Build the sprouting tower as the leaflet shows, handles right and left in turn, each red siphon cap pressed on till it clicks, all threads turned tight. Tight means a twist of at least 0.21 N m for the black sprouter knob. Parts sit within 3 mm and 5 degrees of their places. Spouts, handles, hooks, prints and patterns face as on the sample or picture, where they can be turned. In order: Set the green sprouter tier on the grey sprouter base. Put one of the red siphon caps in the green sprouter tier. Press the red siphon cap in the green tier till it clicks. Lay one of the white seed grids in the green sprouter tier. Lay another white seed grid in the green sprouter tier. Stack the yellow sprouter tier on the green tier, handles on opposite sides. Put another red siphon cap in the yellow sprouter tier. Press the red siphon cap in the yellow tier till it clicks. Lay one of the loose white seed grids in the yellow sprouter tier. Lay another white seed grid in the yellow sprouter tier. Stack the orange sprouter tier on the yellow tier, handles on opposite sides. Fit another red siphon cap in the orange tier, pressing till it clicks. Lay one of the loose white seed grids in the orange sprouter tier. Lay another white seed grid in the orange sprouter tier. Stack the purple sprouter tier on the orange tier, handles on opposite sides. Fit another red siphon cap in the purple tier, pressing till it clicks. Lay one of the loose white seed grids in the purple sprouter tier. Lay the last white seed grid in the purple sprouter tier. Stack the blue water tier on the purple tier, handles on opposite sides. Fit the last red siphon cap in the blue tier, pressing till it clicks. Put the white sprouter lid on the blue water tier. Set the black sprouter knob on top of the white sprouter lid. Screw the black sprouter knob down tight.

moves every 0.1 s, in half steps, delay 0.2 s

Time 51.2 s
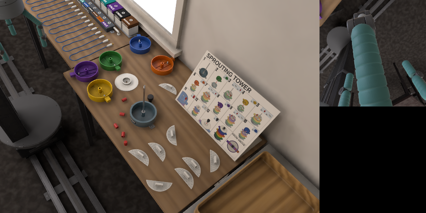C552 R398658426500600500560500420128e365577474

hold
B500498500
B500494500
B500487500
B500480500
B500473500
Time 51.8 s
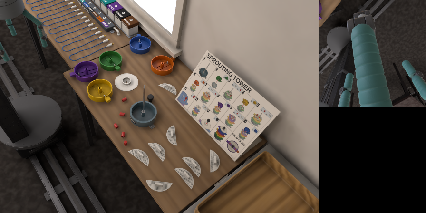C552 R399658425500600500560500420128e365577474

B500467501
B501461501
B501456500
B500451500
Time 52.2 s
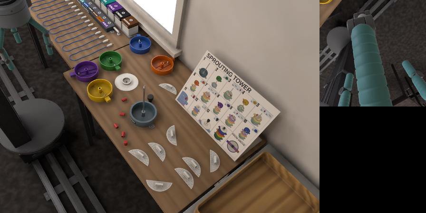C552 R406658415500600500560500420128e372577465

B500446501
B500441501
B500438501
B500435500
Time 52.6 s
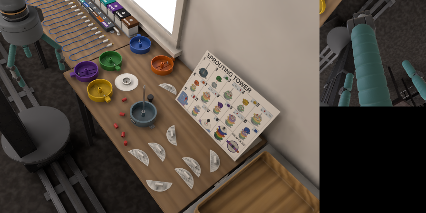C552 R420658398500600500560500420128e385577449

B500432500
B501429501
B501427501
B500427501
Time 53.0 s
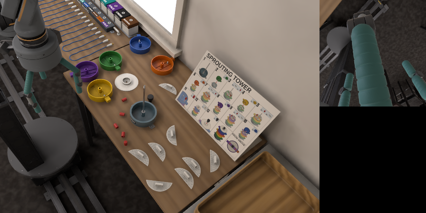C552 R437658375500600500560500420128e401577426

B500426501
B500427501
B500428501
B500429500
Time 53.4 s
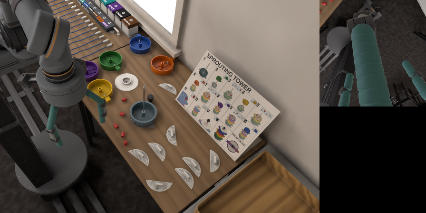C552 R457658350500600500560500420128e421577401

B500431500
B500433501
B499437501
B499441501
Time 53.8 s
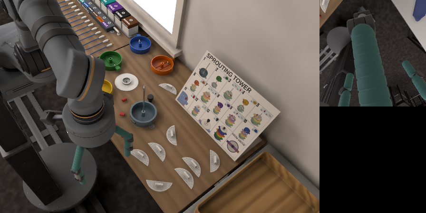C552 R476658326500600500560500420128e440577377

B500445500
B500449500
B500454501
B500460501
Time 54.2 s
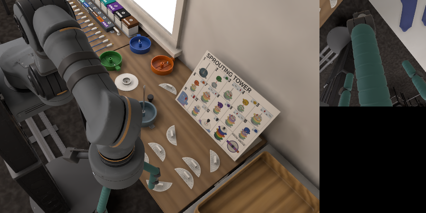C552 R491658306500600500560500420128e455577356

B500466500
B500472500
B500478500
B500485500
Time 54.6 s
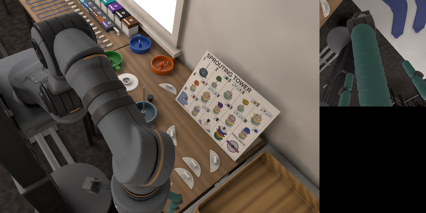C552 R501658292500600500561500420128e466577342

B500491500
hold
hold
hold
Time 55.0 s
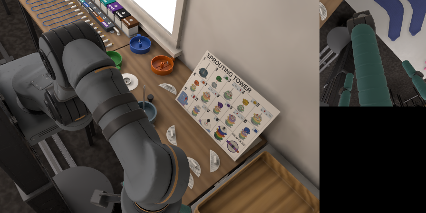C552 R505658288500600500561500420128e471577336

hold
hold
hold
R500504500
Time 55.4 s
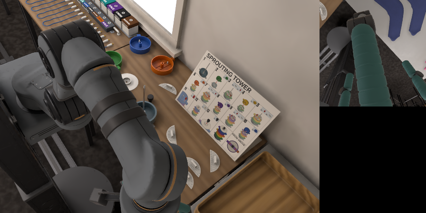C552 R505658288500600500561500420128e471577336

R500512500e500514500
R500524500e500526500
R500534500e500536500
R500544500e500540500
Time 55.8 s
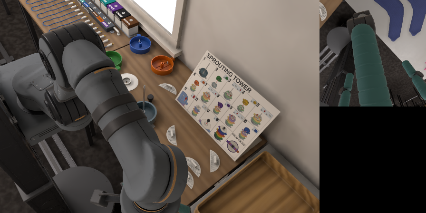C552 R505660288500600500561500420128e471578336

R500552500e500542500
R500550500e500542500
R500544500e500542500
R500540500e500542502
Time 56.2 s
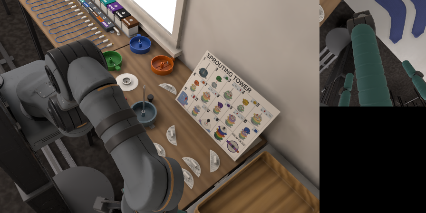C552 R505670288500600500561500420128e471586336

R500540500e500542500
R500542500e500542500
R500540500e500542500
R500540500e500542500
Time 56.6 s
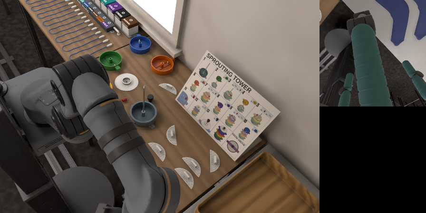C552 R505679288500600500561500420128e471596336

R500542500e500542500
R500544500e500542500
R500542500e500542500
R500540500e500542500
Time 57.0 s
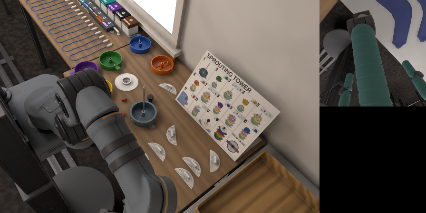C552 R505688288500600500561500420128e471605336

R500542500e500542500
R500542500e500542500
R500540500e500542500
R500540500e500542500
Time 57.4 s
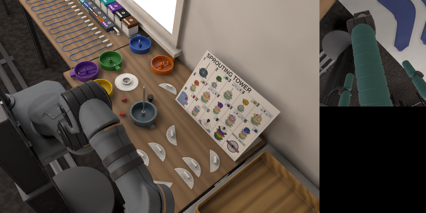C552 R505697288500600500561500420128e471614336

R500540500e500542500
R500534500e498542500
R500524500e498534500
R498512500e498520500
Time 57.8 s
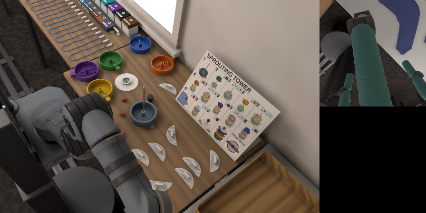C552 R505706288500600500561500420128e471623336

R500504500
hold
hold
hold
hold
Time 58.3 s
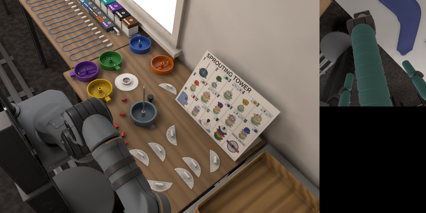C552 R505708288500600500561500420128e471628336

R498504524500502500460
R496508550500504500460
R494510578500506500460
R492514596500508500460
R492516606500510500460
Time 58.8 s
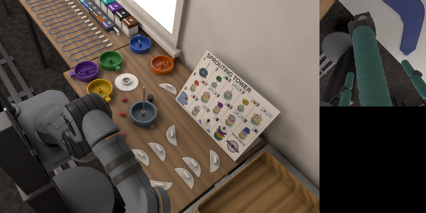C552 R504709293500600500559500420121e470626340

R492514610500510502460
R492514610502510502460
R492516608502510502460
R490516608502508500460
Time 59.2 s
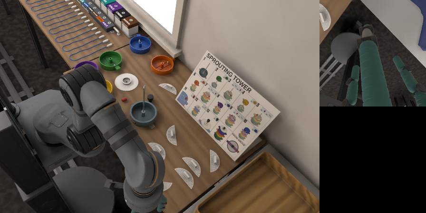C552 R503712315500600499554499416086e465622358

R490516608502508500460
R492514608502510502465
R492514608502510502500
R492516608502508502500
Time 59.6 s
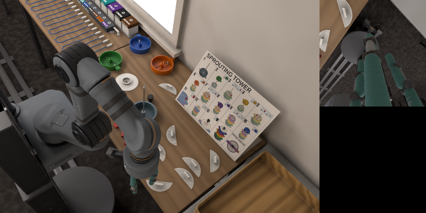C552 R501716339501600499548499412050e458621375

R492516610502508500500
R492516608502510500500e474504560
R490516606502510500500e482502568
R488518608502510502500e486500572
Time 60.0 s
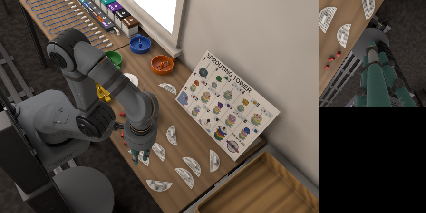C552 R499719362500600499542499409024e451622388

R486518608500508500500e484498570
R484518608500508500500e482496568
R480520608502510500500e482496562
R478522608502510500500e482496556
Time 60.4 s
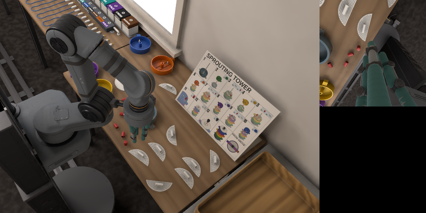C552 R497723385500600499535499406024e447622403

R476522606502508500500e482496552
R474522604500508500500e482496546
R470522604500508500500e482498544
R468524604502508500500e482500542
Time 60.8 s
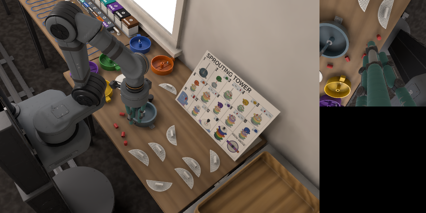C552 R492727408500600500528500404024e443621416

R466526602502508498500e484502540
R462526602502510498500e486504538
R462526600502510498500e490506536
R462526600502508500500e494510538
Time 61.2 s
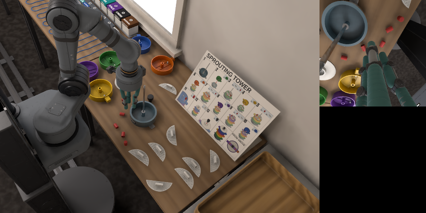C552 R485733430500600499521499402024e440621425

R462526600502508500500
R460528602502508500500
R458528602502508500500
R460528600504510500500
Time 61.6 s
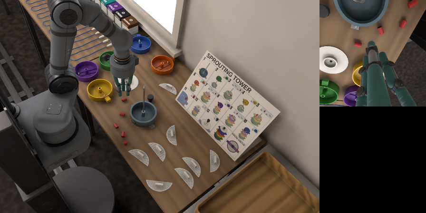C552 R477739451500600499514499401024e439623434

R462526600504510498500
R460526602502508500500
R460526602502508500500
R460528602502508500500
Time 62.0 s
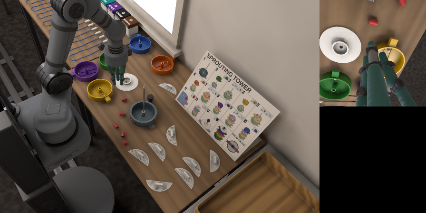C552 R469745472500600499507499400024e439627446

R462526600504508500500
R462526598504508500500
R464524594502508500500
R470520574502506500500
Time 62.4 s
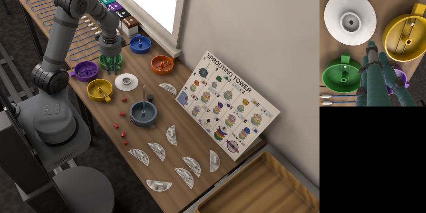C552 R460751494500600498500498400024e437635460

R480514552504504500500
R492506526504502500500
hold
hold
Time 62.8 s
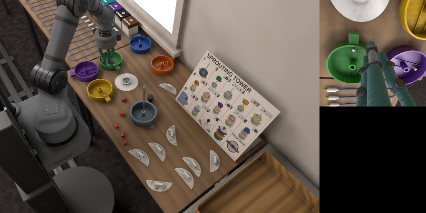C552 R453756510500600499495499400024e434642471

hold
R500514500
R500530502
R500534502
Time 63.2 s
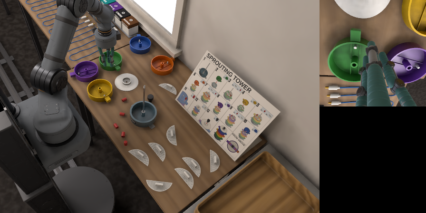C552 R453756511500600500495500400024e434642471

R500530502
R500528500
R500526498
R500514500
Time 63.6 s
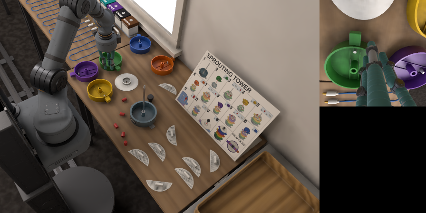C552 R453762511500600500495500400024e435646474

R500504500
hold
hold
R500500500500500500476
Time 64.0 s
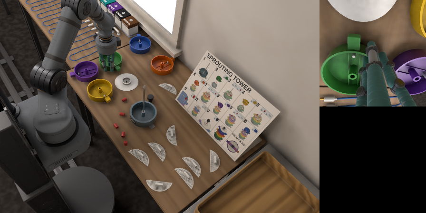C552 R453766511500600500495500400024e436648475

hold
hold
hold
hold
hold
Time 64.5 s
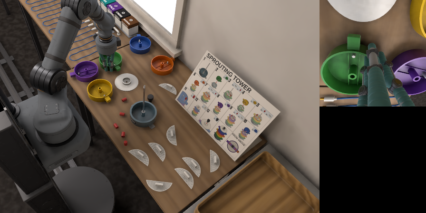C552 R453766511500600500495500400012e436648475

hold
hold
R500496500
R500486500
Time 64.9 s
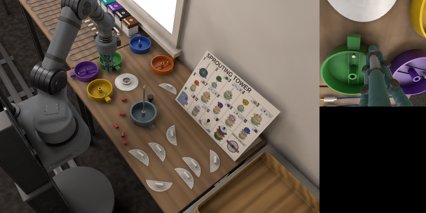C552 R453766511500600500495500400006e436648475

R500474502
R500462500
R504448492
R512438478
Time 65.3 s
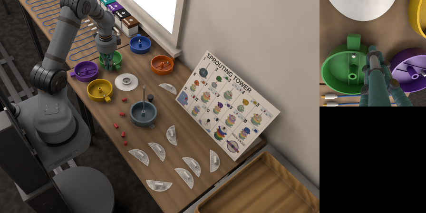C552 R453763511500600500495500400006e435646474

R522434460
R532434440
R540436428
R542438422
